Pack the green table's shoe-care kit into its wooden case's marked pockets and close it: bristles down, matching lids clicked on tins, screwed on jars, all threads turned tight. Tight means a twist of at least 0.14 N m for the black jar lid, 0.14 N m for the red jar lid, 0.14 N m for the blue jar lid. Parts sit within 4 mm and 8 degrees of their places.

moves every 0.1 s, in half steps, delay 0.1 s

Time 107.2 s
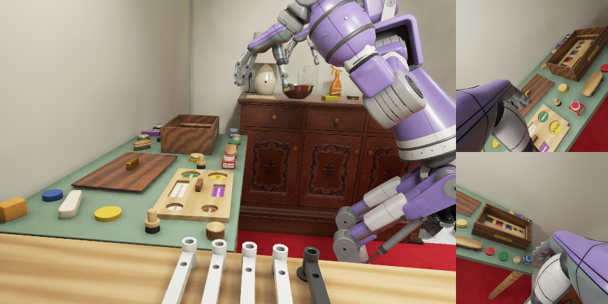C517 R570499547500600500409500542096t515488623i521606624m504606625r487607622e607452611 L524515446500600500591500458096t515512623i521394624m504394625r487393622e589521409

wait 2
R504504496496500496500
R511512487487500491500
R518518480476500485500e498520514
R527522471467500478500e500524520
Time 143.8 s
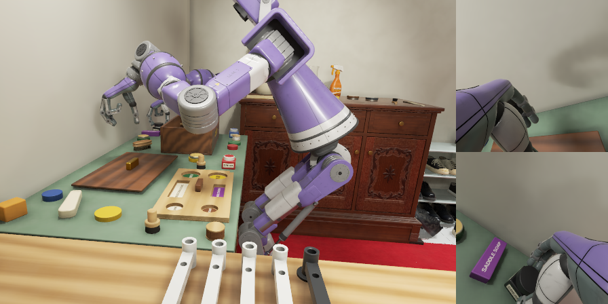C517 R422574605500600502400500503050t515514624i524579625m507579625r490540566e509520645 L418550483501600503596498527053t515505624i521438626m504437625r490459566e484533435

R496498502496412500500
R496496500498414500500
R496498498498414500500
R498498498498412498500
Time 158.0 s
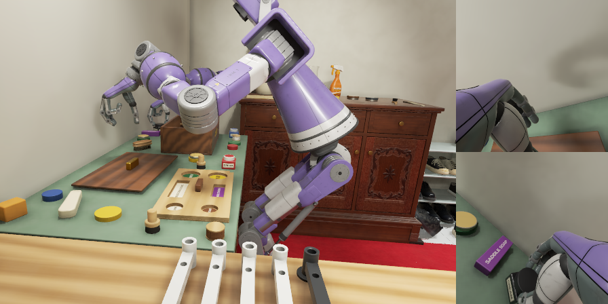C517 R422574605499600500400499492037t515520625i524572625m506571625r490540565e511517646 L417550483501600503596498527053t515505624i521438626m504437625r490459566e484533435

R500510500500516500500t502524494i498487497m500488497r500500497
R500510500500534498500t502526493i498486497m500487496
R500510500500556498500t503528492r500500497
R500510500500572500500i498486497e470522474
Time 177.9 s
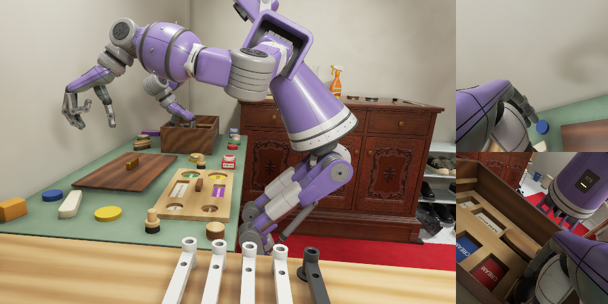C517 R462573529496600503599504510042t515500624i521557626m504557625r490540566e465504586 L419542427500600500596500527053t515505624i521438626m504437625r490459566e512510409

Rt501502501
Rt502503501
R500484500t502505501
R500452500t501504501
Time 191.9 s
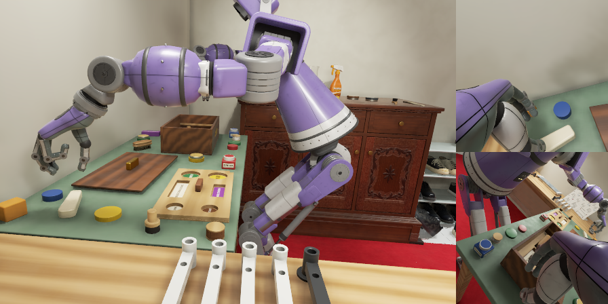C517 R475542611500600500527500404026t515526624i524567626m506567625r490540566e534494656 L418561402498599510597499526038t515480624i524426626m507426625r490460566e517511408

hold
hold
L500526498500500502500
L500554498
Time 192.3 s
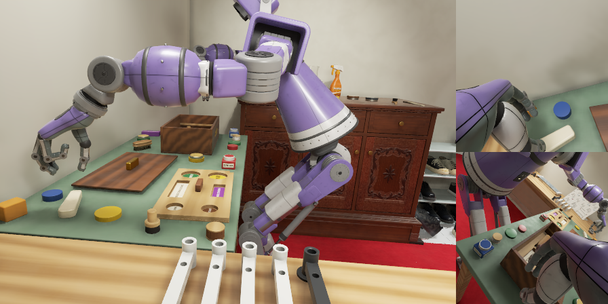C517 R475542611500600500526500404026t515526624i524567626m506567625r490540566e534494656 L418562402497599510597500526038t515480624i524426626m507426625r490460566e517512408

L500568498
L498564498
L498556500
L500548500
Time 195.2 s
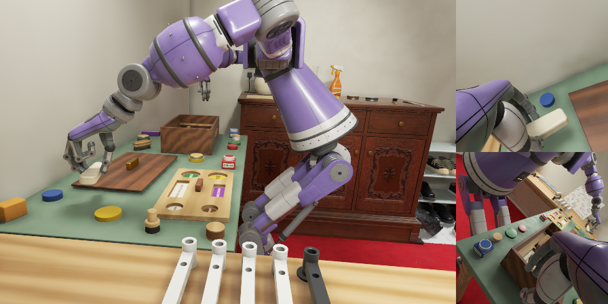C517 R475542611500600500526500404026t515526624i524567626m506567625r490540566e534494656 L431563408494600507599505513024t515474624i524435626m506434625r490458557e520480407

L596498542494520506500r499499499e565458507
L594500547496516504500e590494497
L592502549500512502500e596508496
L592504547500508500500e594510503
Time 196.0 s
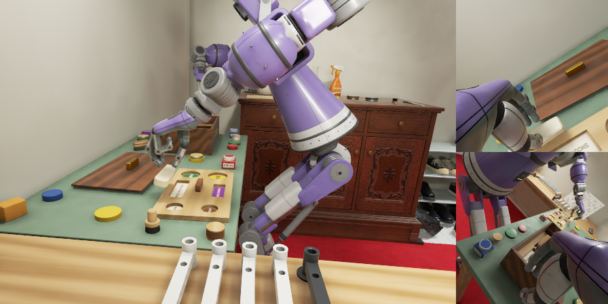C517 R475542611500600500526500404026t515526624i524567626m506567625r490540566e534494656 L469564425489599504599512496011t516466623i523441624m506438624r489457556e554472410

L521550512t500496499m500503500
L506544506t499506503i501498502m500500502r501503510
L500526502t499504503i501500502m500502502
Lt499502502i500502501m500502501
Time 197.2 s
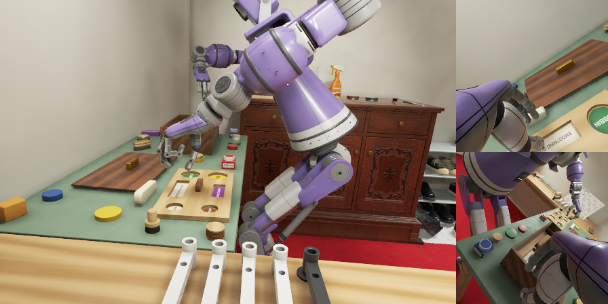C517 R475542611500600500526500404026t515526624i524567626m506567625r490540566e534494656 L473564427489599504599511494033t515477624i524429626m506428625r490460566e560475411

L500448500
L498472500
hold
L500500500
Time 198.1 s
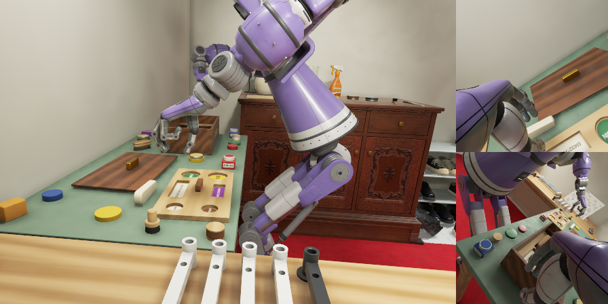C517 R475542611500600500526500404026t515526624i524567626m506567625r490540566e534494656 L469557425492600503599508494035t515478624i524428625m506427625r490460565e551461414

L427532462495504488500t500497500i500503500m500502500r500499500
L431530465495502490500t500501500i500501500r500500501
L443526470495502492500t500501500m500501500
L469514482
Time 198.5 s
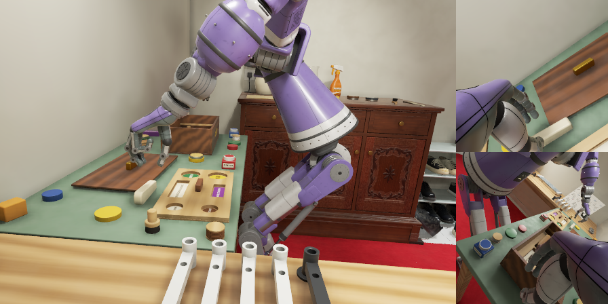C517 R475542611500600500526500404026t515526624i524567626m506567625r490540566e534494656 L457563419499600501600501491030t515476624i524431625m506430625r490460566e533460413

L489504493
L498498498500500500500
hold
L500500500
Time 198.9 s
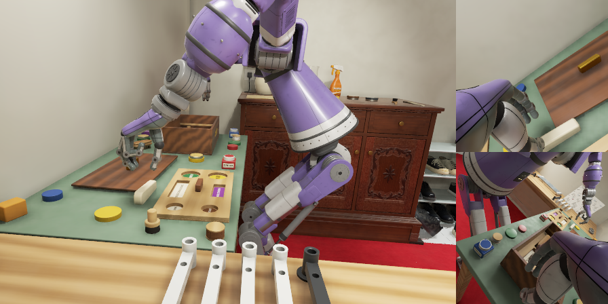C517 R475542611500600500526500404026t515526624i524567626m506567625r490540566e534494656 L454564417500600500600500491031t515476624i524431625m506430625r490460566e525459413

L500502500
L502518500
L500538500500498500500
L500552502
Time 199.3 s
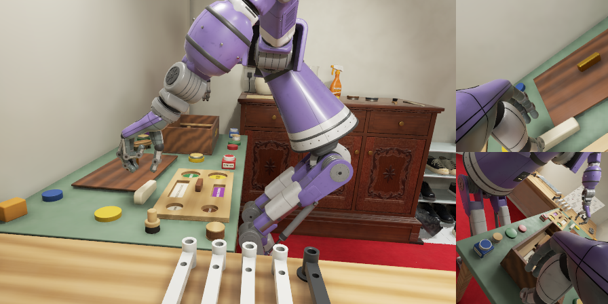C517 R475542611500600500526500404026t515526624i524567626m506567625r490540566e534494656 L454566417500600500600500491031t515476624i524431625m506430625r490460566e526460413

L500550502
L500546502
L498540500
L498528500
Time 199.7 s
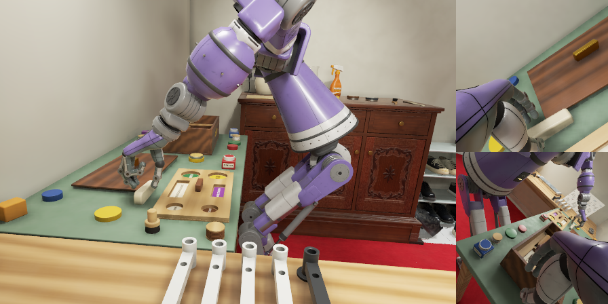C517 R475542611500600500526500404026t515526624i524567626m506567625r490540566e534494656 L454577417500600500600500491031t515476624i524431625m506430625r490460566e529476407

hold
hold
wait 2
Li500501500m500501500
L502500500500498500500t500496500i500504500m500504500
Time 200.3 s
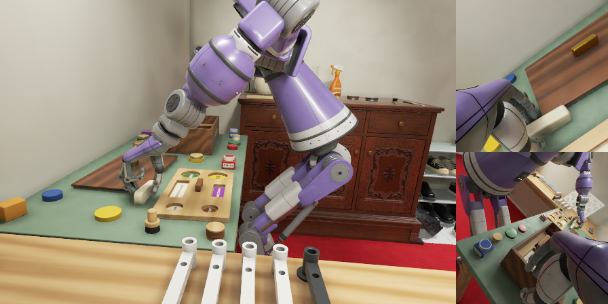C517 R475542611500600500526500404026t515526624i524567626m506567625r490540566e534494656 L454579417500600500600500492031t515476624i524431625m506430625r490460566e529477406

hold
L500500500500502500500i500505500m500504500
Lt500497500i500505500m500504500
Lt500497500i500505500m500504500
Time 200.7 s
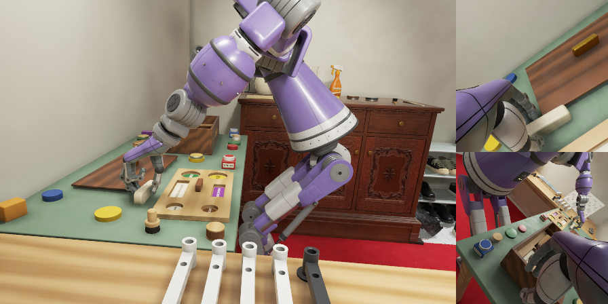C517 R475542611500600500526500404026t515526624i524567626m506567625r490540566e534494656 L454579417500600500600500491022t515473624i524436625m506435625r490460566e529477406

Lt500497500i500505500m500504500
Lt500499500i500501500m500504500
L500500500t500501500i500499500m500505500
Lt500496499i499503499m500501499r500500499
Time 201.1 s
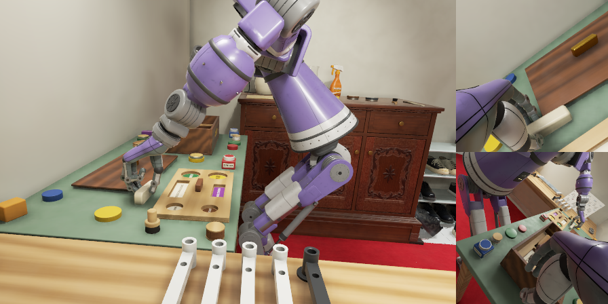C517 R475542611500600500526500404026t515526624i524567626m506567625r490540566e534494656 L454579417500600500600500491018t515472624i524439626m506439625r490460566e529477406

Lt500490498i499505499m500502499r500500498
Lt501485496i499507498m500503498r500500497
Lm500505498r500500497
L502498498i499508498m500506498r500500497
L507492487r500500497
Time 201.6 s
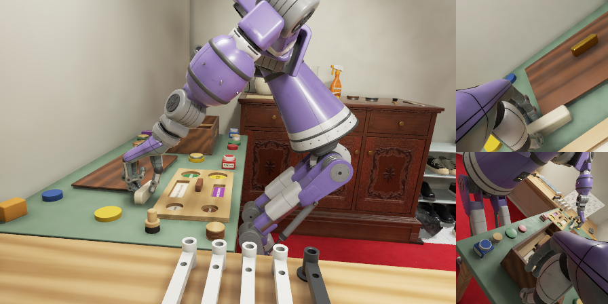C517 R475542611500600500526500404026t515526624i524567626m506567625r490540566e534494656 L454579417500600500600500491015t515470624i524440625m506439625r490460563e529477407

L514486477t501488497r500500497
L521486464
L525494458m499506497r500499497
L519508466
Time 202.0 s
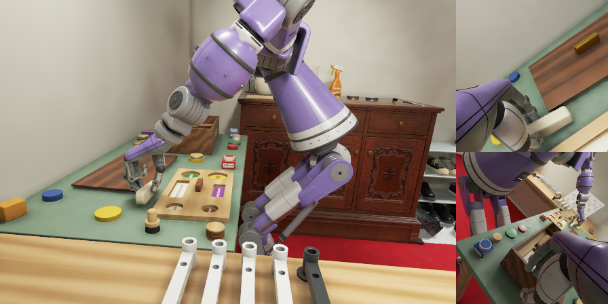C517 R475542611500600500526500404026t515526624i524567626m506567625r490540566e534494656 L457576413500600500600500491015t515470624i524440626m507439625r490460560e528472408

L511516481
L504512496m500505498r500499498
hold
hold
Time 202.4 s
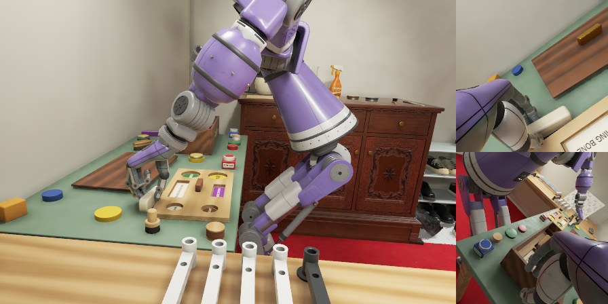C517 R475542611500600500526500404026t515526624i524567626m506567625r490540566e534494656 L459579408500600500600500491015t515470624i524440626m506440625r490458557e528472408

L500502500500498500500t501490497i499505498m500504498r500499500
Lt500497499i500502499m500501499r500500501
L500500500t500501500i500499500m500499500
Lt500501500i500498500m500499500r500501500
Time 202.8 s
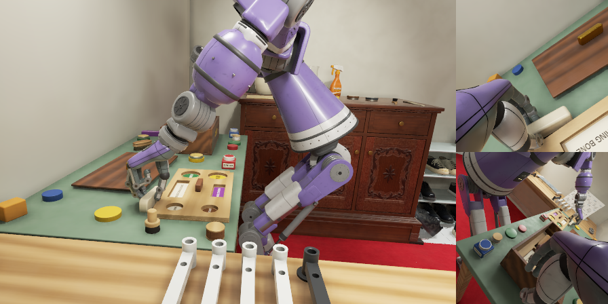C517 R475542611500600500526500404026t515526624i524567626m506567625r490540566e534494656 L459579408500600500600500492016t515471624i524440625m506439625r490458556e529472408

L500498500500502500500t500502500i500498500m500498500
L500494500t500502500i500497500m500497500
L500486498t500505500i500493500m500494500r500500501
L502478498t500504500i500493500m500494500r500501505
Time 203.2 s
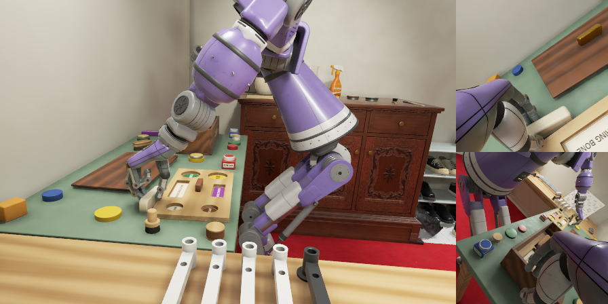C517 R475542611500600500526500404026t515526624i524567626m506567625r490540566e534494656 L459578408500600500600500491021t515473624i524438626m507437625r490459556e528472408

L506472500500500494500t500501500r500501505
L512472503499502486500r500501506
L522484504498502480500r500500505
L528498504498502480500
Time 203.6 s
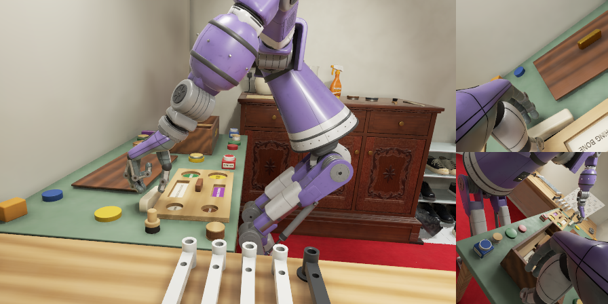C517 R475542611500600500526500404026t515526624i524567626m506567625r490540566e534494656 L461573408504600499599496491030t515476624i524431626m507431625r490460562e523463412

L520510502
L508514501500500496500r500500501
L496510500
L488504501m500499501
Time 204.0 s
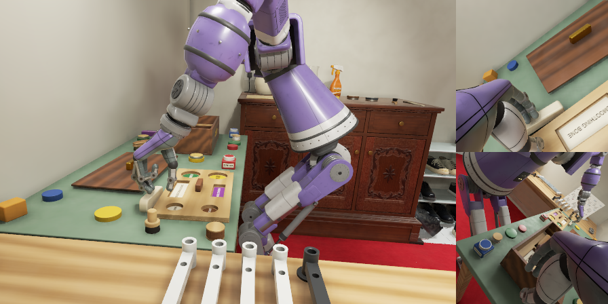C517 R475542611500600500527500404026t515526624i524567626m506567625r490540566e534494656 L465574409513599499599487490029t515476624i524431625m506432624r490460566e517459415

L484504501
L482504499i500498500m500497501
L482504499m500496502
L482506499m500495502
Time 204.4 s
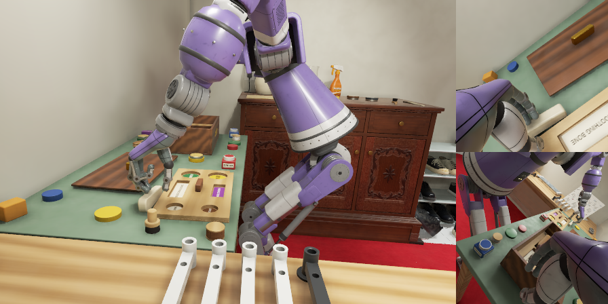C517 R475542611500600500526500404026t515526624i524567626m506567625r490540566e534494656 L462574409513599499599487490027t515476624i524432625m506434624r490460566e515459416

L484508501m500494503
L488504499m500493503
L494488498
L496462498500500502500m500501499
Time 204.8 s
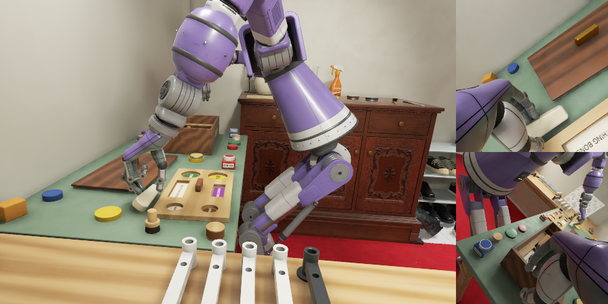C517 R475542611500600500526500404026t515526624i524567626m506567625r490540566e534494656 L459575409514599498599486490031t515476624i524430625m506428626r490460566e511460416

L494450502501500510500m500503499
L488452505501500518500m500503499
L486462505503500518500
L486470503501500516500
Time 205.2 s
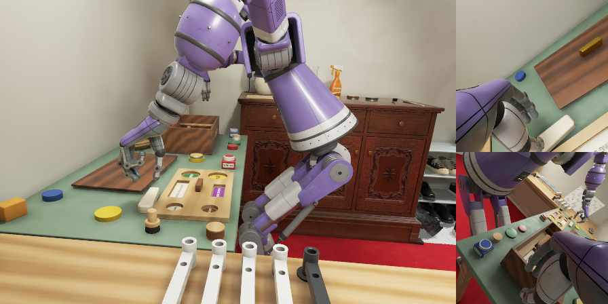C517 R475542611500600500526500404026t515526624i524567626m506567625r490540566e534494656 L457566410507600499599493490030t515476624i524430625m506430626r490460566e516455418

L490484503
hold
hold
hold
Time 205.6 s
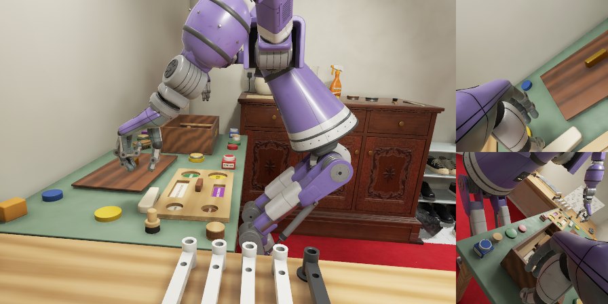C517 R475542611500600500526500404026t515526624i524567626m506567625r490540566e534494656 L455562410500600500600500490030t515476624i524430625m506430626r490460566e521455416

L508522497500494500500t500504500i500496500m500496500
L516544499502488500500
L520556500502488500500
L516552501500490500500
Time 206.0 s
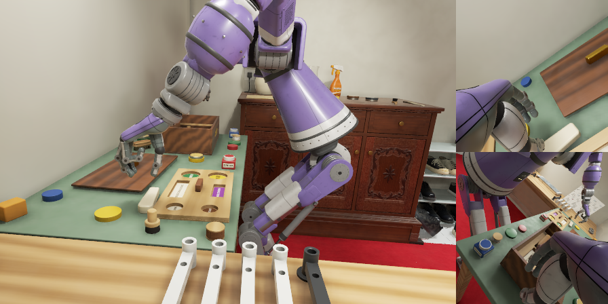C517 R475542611500600500526500404026t515526624i524567626m506567625r490540566e534494656 L456566410500600500600500495036t515478624i524427625m506428626r490460566e525460413

L508548503500494500500
L502540502
L496530500
L492520499
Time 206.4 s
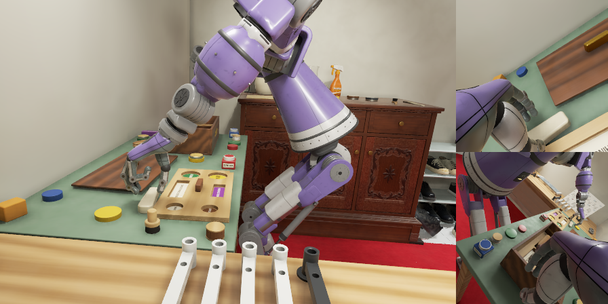C517 R475542611500600500526500404026t515526624i524567626m506567625r490540566e534494656 L458577410500600501600500499038t515480624i524426625m506427626r490460566e532475407

L488510499
L486504501
L486506499
L490508499
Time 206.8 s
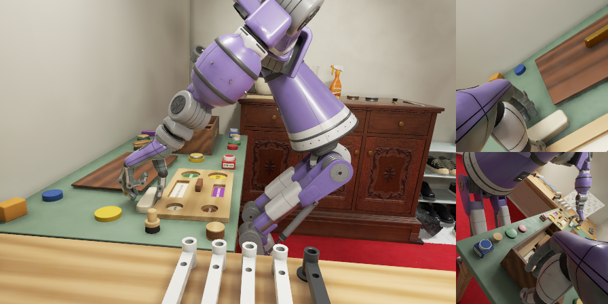C517 R475542611500600500526500404026t515526624i524567626m506567625r490540566e534494656 L456579410500600500600500499040t515481624i524426625m506427626r490460566e531476406

L494510498
Lt500495500
Lt501493500
Lt501492500
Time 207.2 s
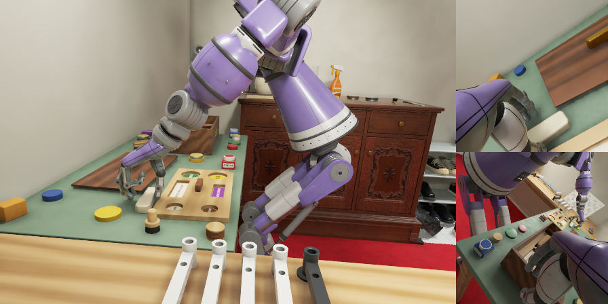C517 R475542611500600500526500404026t515526624i524567626m506567625r490540566e534494656 L455579410501600500600499499043t514485624i524426625m506427626r490460566e529476407

L498508498t501493500i500502500m500502500
L498504498t501494499i500501500m500502499
L496500496t501490499i499503500m500504499r500500498
L494498496t502485497i499505499m500506498r500500497
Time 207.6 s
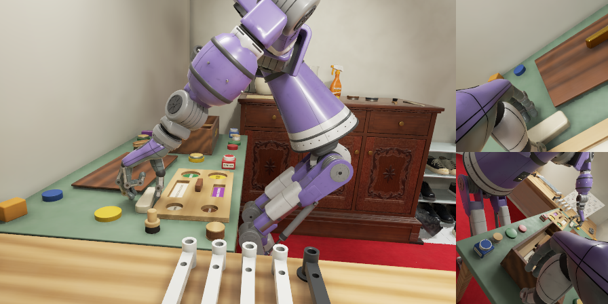C517 R475542611500600500526500404026t515526624i524567626m506567625r490540566e534494656 L455579411501600500600499499039t514483624i524428625m506428625r490460566e529476407

Lt501487498i499506499m500506499
L496496500t500503501i501498500m500497501r500500502
Lt499507502
Lt500507501m500495501
